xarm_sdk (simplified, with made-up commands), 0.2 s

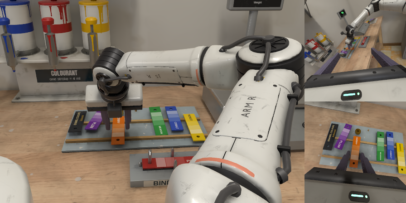R 628 -313 52, 53 -12 -84, -22 -98 0, 42. L 362 15 279, 39 -84 -38, -91 -29 -30, 128. Camera -45 -192 458, 85 -28 -44, -31 -95 1
right.set_servo_cartesian([627.7, -312.6, 52.3, 179.9, -33.0, -12.6])
right.set_gripper_position(277)
left.set_servo_cartesian([361.7, 14.8, 279.1, -142.2, -61.1, -106.7])
left.set_gripper_position(850)

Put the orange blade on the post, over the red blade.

right.set_servo_cartesian([627.7, -312.6, 36.3, 179.9, -33.0, -12.6])
